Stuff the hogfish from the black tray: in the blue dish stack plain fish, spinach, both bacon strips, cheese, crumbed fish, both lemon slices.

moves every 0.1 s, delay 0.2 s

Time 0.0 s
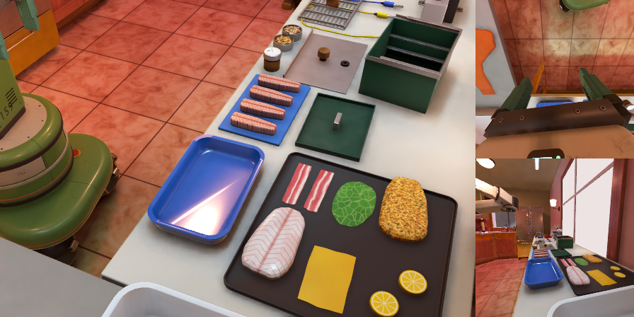C544 R402612446500600500522500597094e471575493

hold
B501499500
B504498501
B508497501
B511495501
B515493502
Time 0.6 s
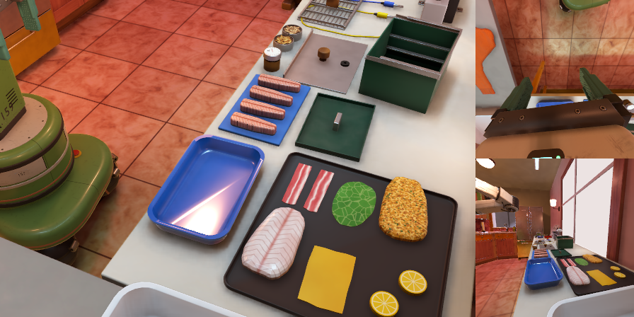C544 R403612445500600500522500598094e472575492

B519491503
B522489503
B525488504
B528486504
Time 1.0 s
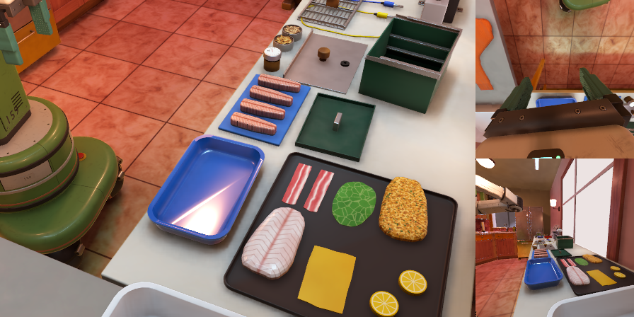C544 R411612440500600500521500598094e480575487

B531485504
B534484505
B536483505
B537482505
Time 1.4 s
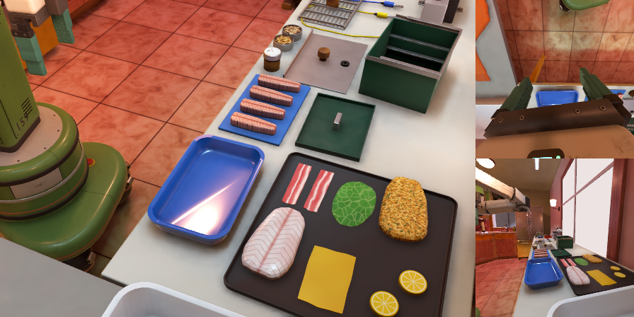C544 R425612432500600500520500598094e493575480

B539482505
B540481506
B541480506
B542480506
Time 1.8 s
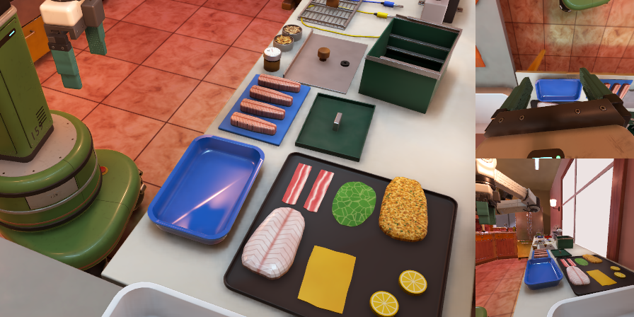C544 R445612420500600500518500598094e510575471

B542480506
B542480506
B541481505
B540481505
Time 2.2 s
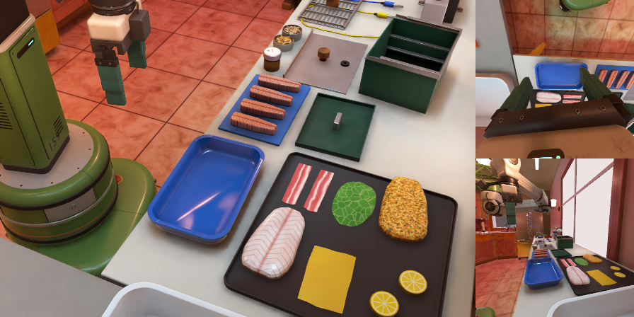C544 R462612411500600500516500599094e528575462

B539481506
B537482506
B536483505
B534484504
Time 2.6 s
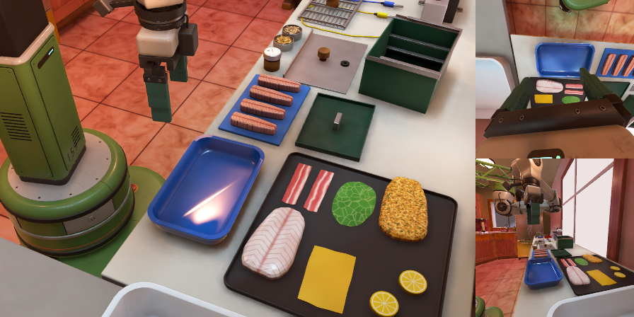C544 R480612402500600500515500599094e545575454

B531486504
B528487504
B525488504
B522489503
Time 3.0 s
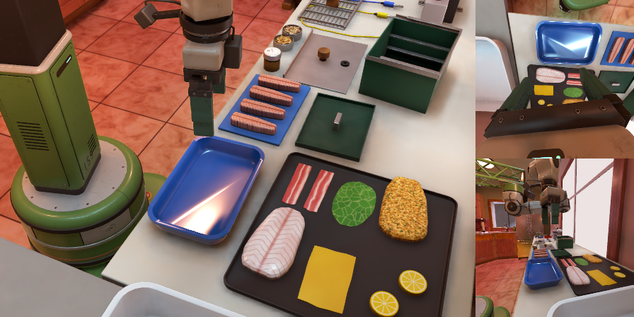C544 R496612394500600500513500599094e559575447

B518491502
B515493502
B511495502
B507496501
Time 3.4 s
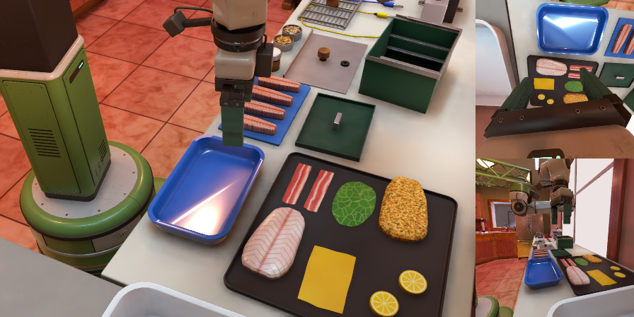C544 R504612390500600500513500599094e567575443

B504498500
hold
hold
hold
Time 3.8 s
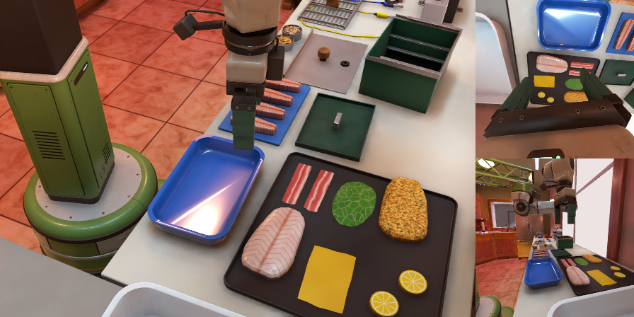C544 R505612389500600500512500599094e569575442

hold
R500501500500499500500
R500506500500493500500e501493503
R501512500500486500500e503487507
R502519499500482500500e503494506
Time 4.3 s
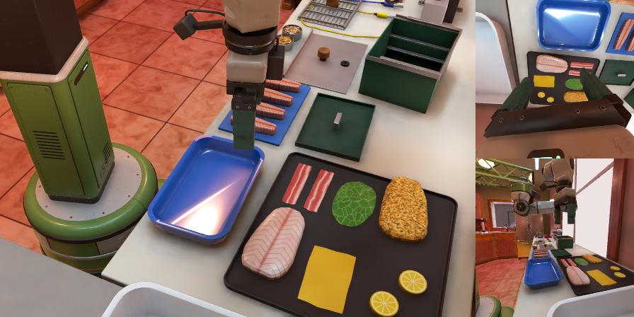C544 R505613389500600500508500600094e569574443

R502526499500482500500
R502530499500482500500
R503531499500482500500
R503531499499482500500
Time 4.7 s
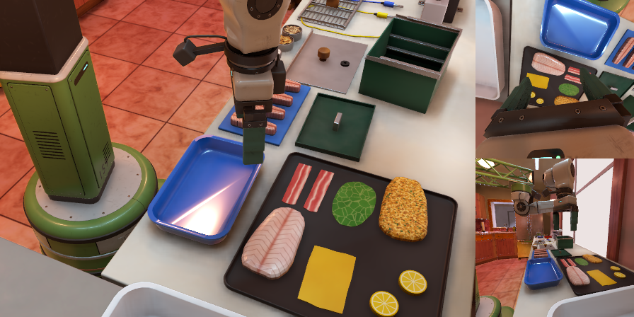C544 R506622388500600500485500599094e570575444

R503531499499482500500
R504531498500483500500
R506531497500483500500
R509530496500482500500
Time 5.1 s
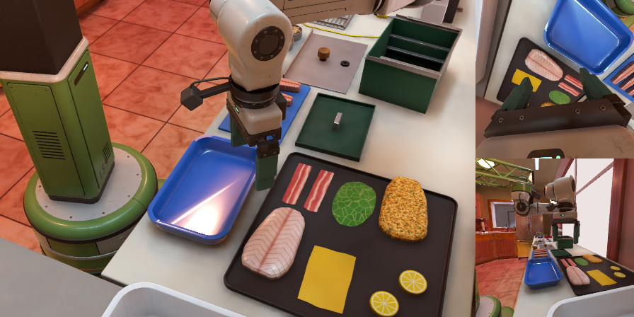C544 R507636388500600500458500591094e571582446

R512529495500482500500
R516525493500482500500
R519522491500482500500
R520521491499483500500
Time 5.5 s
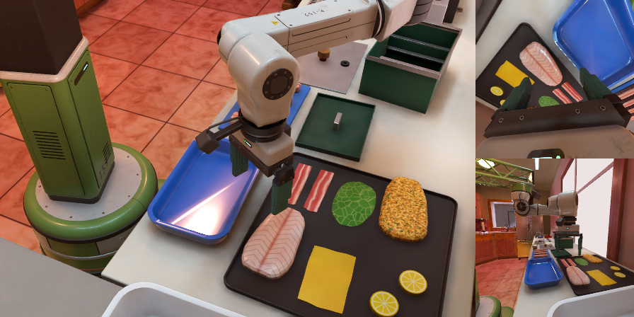C544 R512649386500600500435499576094e572590448

R517520492499483500500
R511517495500482500500e499517504
R504514498500483499500e499515503
R501509500500490499500
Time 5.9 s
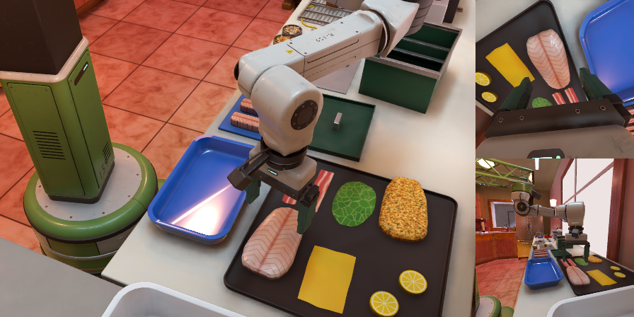C544 R520659382499600500416499553094e572596450

R500505500
hold
hold
hold
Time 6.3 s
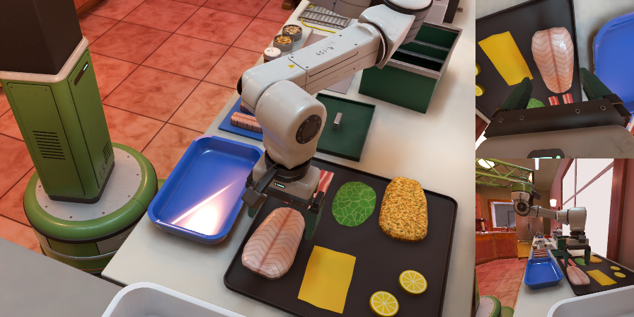C544 R520662382500600500411500546094e572599450

hold
R500509504500500500494
R500519506
R500521505
R500516502
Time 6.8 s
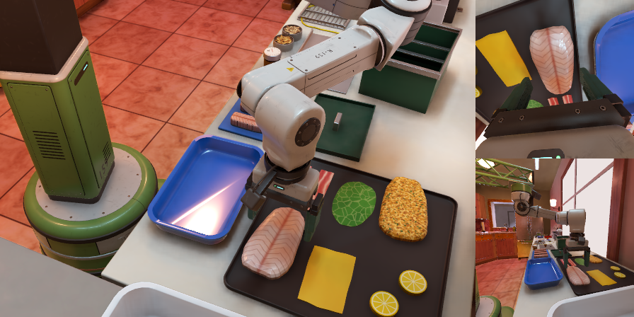C544 R520666383500600500411500546094e572601452

R502509499
R504504498
R504502498
R502503499
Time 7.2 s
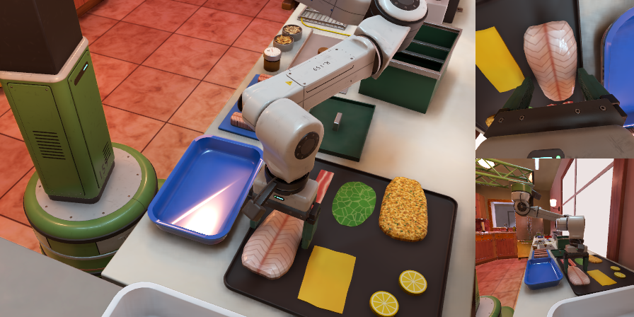C544 R521671383500600500411500546088e572603452

R500505500
R500508500
hold
hold
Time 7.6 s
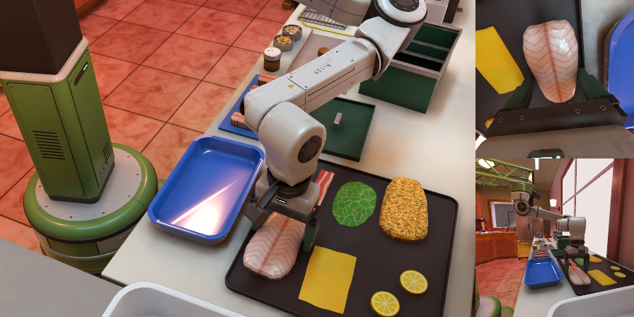C544 R522673383500600500411500546088e571604452

R500501500
hold
hold
R500500500
R500501500
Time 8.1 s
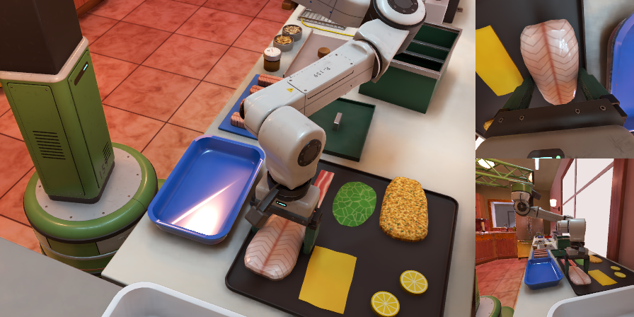C544 R522674383500600500411500546088e571605452

hold
hold
R499502500
R499503500
hold
R500503501500500500500
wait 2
R500501501
R500499501500500500497
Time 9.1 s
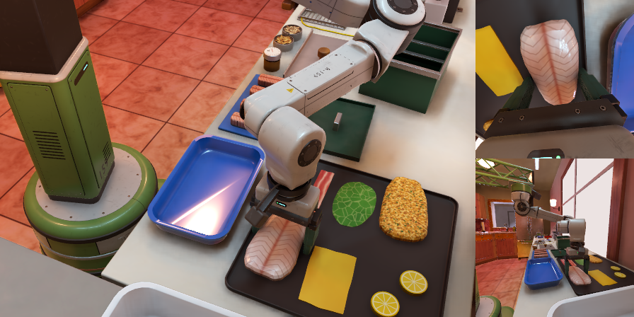C544 R522674383500600500411500546088e571605453

hold
R500499500
hold
R500499500500500500497
hold
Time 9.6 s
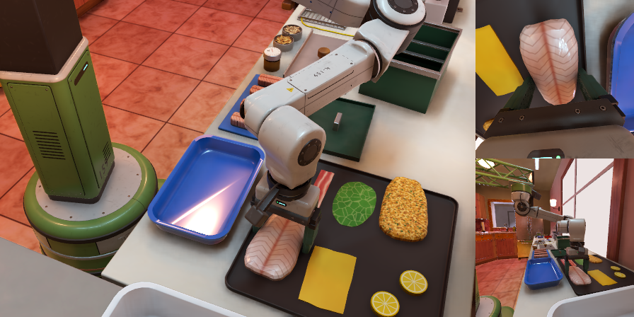C544 R522674383500600500411500546085e571605453

R500500500500500500497
hold
R500500500500500500497
hold
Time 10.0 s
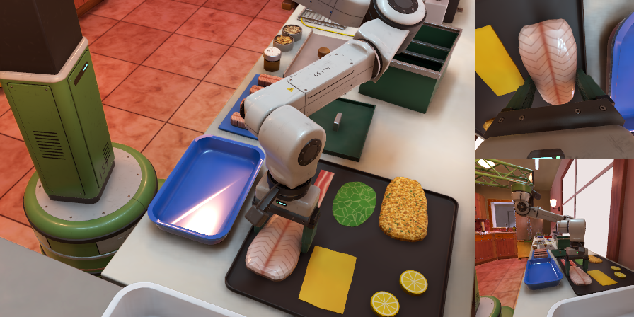C544 R522674383500600500411500546080e571605453

R500498500
R500493500
R499485500
R499475500
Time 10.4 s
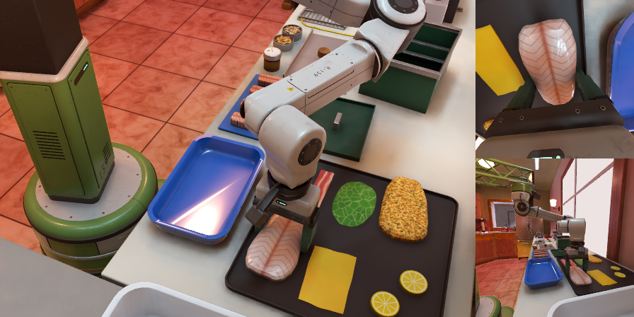C544 R522673383500600500411500546078e572604453

R497468502500500500497
R489470509500500500496
R481476515500500500508
R479485517500500500508
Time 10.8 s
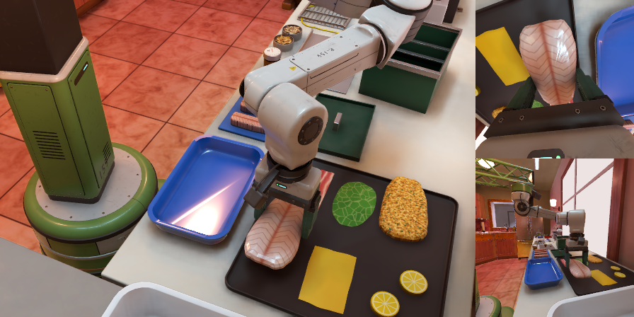C544 R520661385500600500411500546077e573598452

R480491515
R487495510
R494495505
hold
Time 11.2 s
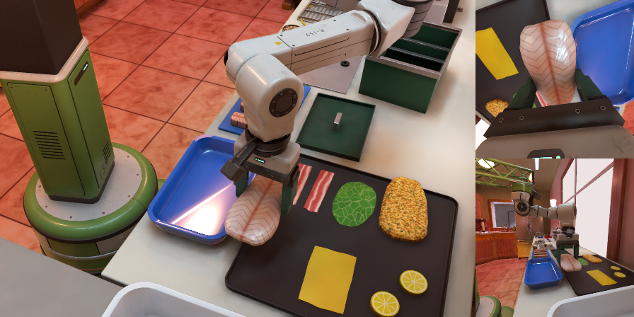C544 R512656391500600500411500546076e573596452

hold
hold
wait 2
R491501508500499500500
R482503518500498500500
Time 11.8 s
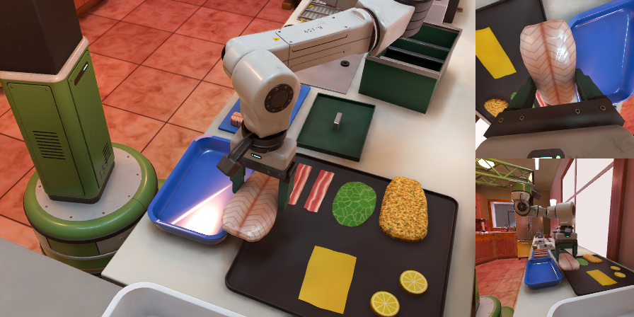C544 R512656391500600500411500546076e573596452

R474504526500498500500
R470505530500497500500e496514497
R477504523
R489502511
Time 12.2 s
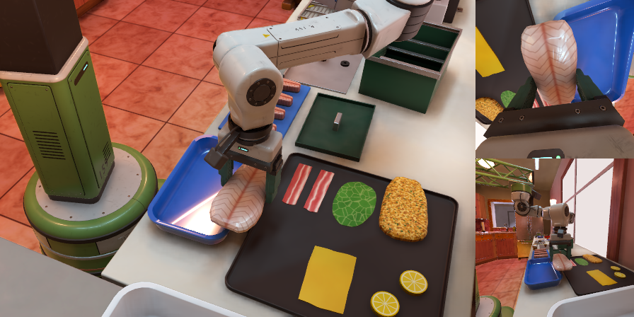C544 R503657400500600500410500543076e572599451

R494501506500499501500
R494501506
R495501505500499500500
R495501505
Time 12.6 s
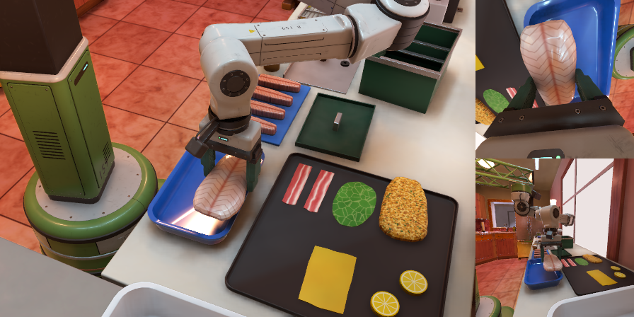C544 R498659405499600500409500541076e571602451

R493501504e493529503
R493501503e480566510
R495501505e467585516
R498501506500499499500e469565514
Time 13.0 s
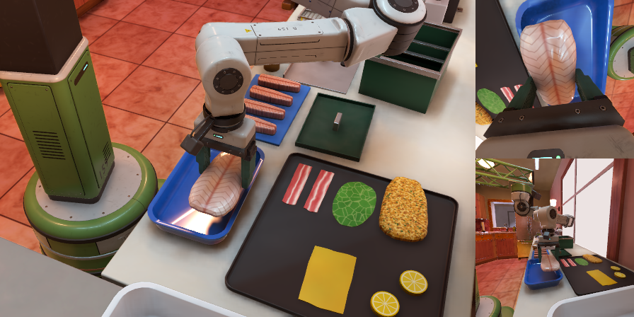C544 R495659407499600500409500541076e567616452

Re483529506
hold
hold
hold
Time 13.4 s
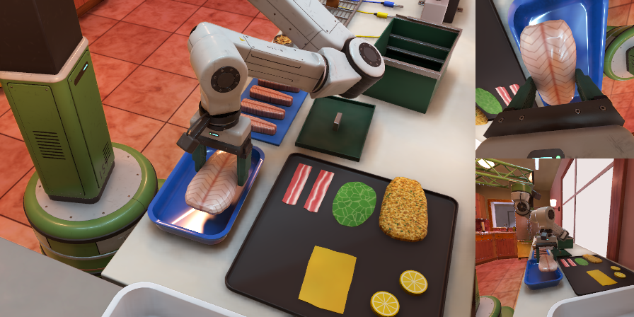C544 R494660409500600500408500540076e559633456

hold
R500500500
Re499497503
Re499494505
Re499492506
Re499492507
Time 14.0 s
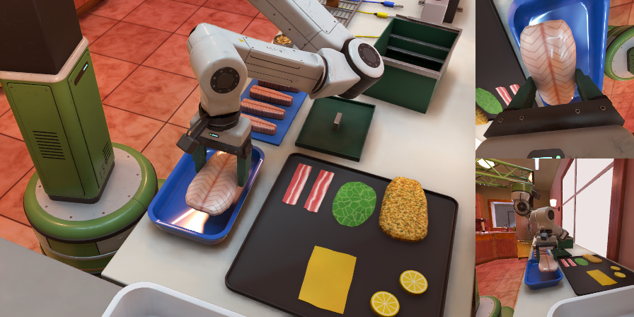C544 R494660409500600500408500540076e559631457

Re499490507
R500500500e499489508
Re498487508
Re498486508
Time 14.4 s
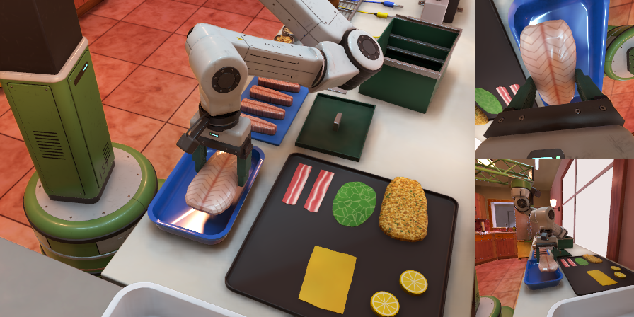C544 R494660409500600500408500540076e558627460

Re498486508
Re498486507
Re499485507
Re499485507
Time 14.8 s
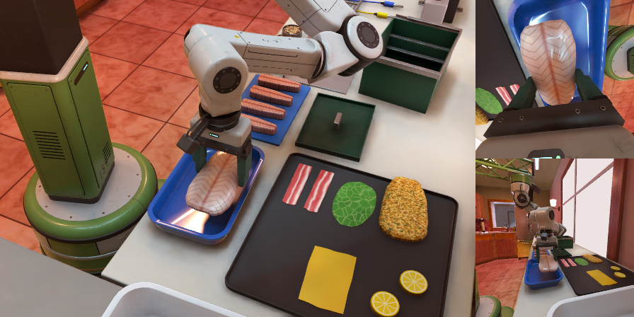C544 R494660409500600500408500540076e557621463

Re498485506
R500499500e498485506
Re498484505
Re498485505
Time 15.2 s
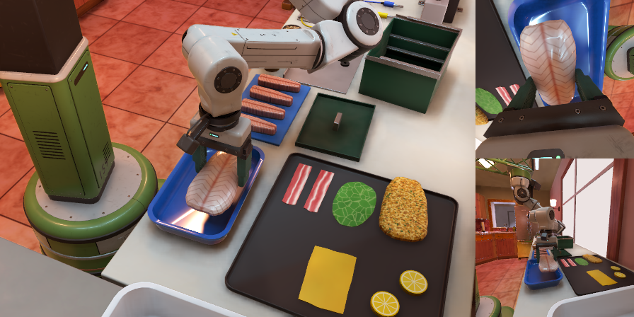C544 R494660409500600500408500540076e557614466

Re498489504
Re499492502
R500498500e499494501
Re499496501
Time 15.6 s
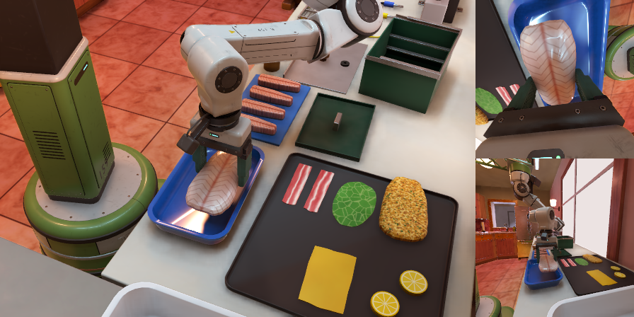C544 R494660409500600500408500540076e556609468

hold
hold
R498499501
R493501507500499500500e503495496
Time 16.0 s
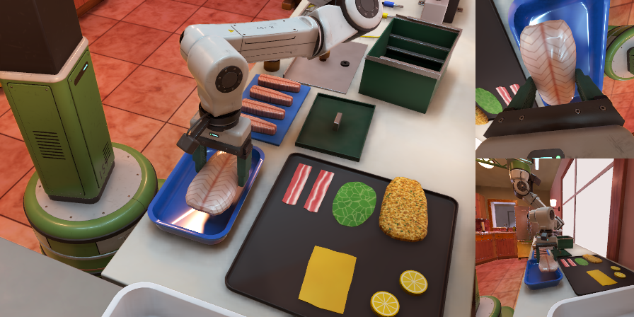C544 R494660409500600500408500540076e556608468

R487505512500498500500e505493494
R488517512500498500500e500499499
R491526509500498501500
R495525505500498501500
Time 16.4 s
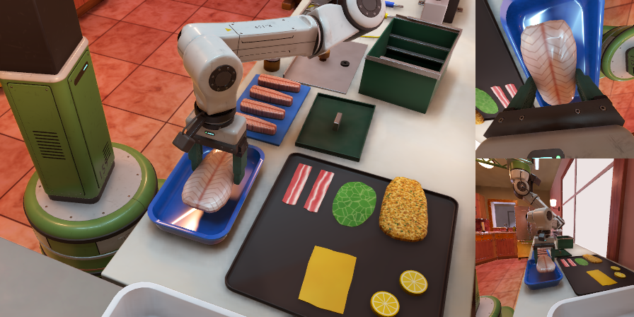C544 R490664413500600500408500538076e556607467

R498518502500498500500
R500510500
R500504500
R500501500
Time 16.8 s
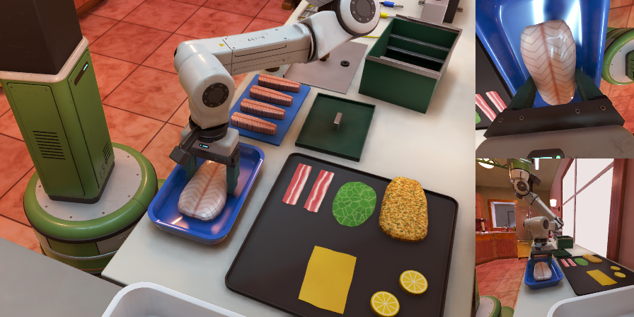C544 R489672414500600500407500536076e555610469

hold
hold
R499500500500500500514
hold
hold
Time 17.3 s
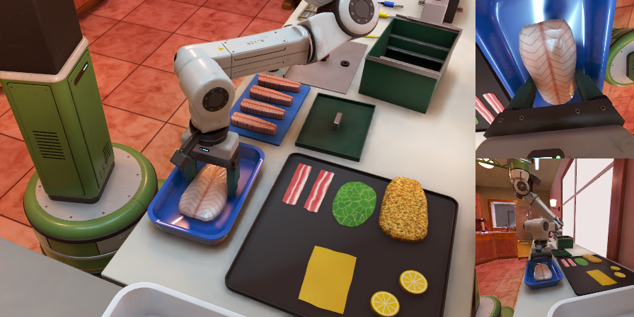C544 R489673414500600500407500536076e555610469

hold
hold
R500499500
R501497500
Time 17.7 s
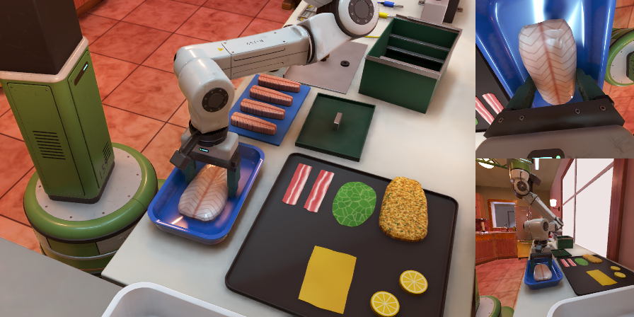C544 R489673414500600500407500536088e554610469

R501486500
R504475500500501500500
R517470498500502500500
R531471495500502500489
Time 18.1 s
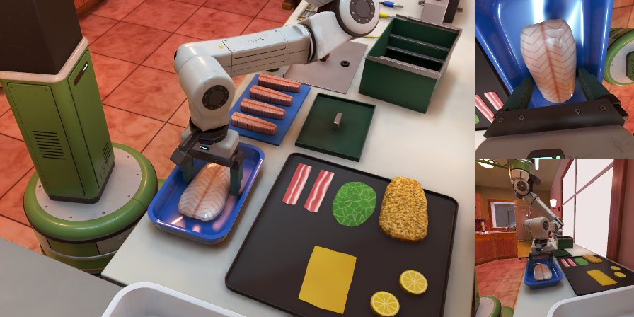C544 R490667414500600500407500536090e556608468

R542481494500502500500
R548493493501502500500e520480521
R551498493501502500500
R551498493500502500500
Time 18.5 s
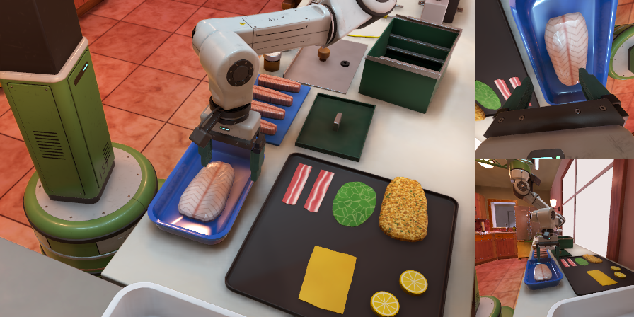C544 R504659412500600500408500539090e565599474

R551498493499502500500
R551499493500502500500
R551498492500502500500
R551498492500502500500
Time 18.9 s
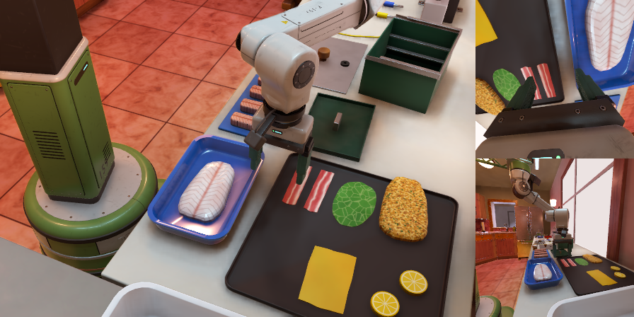C544 R526659409499600500409499542079e572590482

R551499493500502499500e507487509
R548502494500502499500
R536509495500502500500
R523515496500502500500
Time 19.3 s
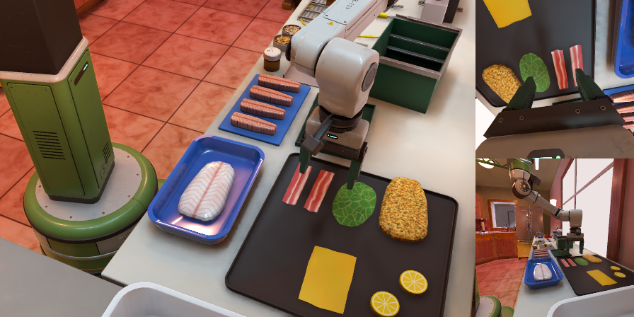C544 R548658406500600501410499544079e575584486

R511513498
R503507500
hold
R499500500
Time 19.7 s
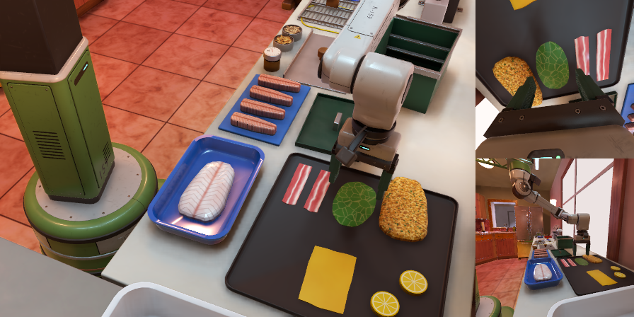C544 R557664404499600501411499546079e575584485

hold
hold
R499508500
R499517500
R499519500
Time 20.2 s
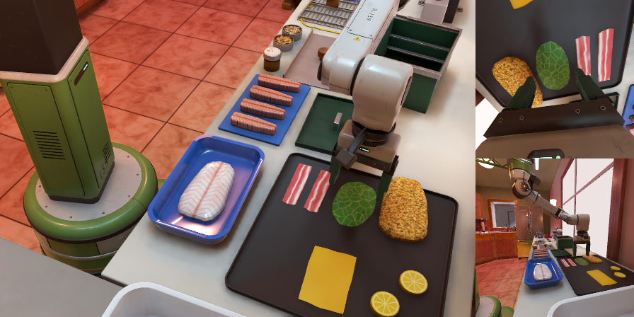C544 R557664404500600501411500546079e574585485

R500516500
R500513500
R500510500499500500500
hold
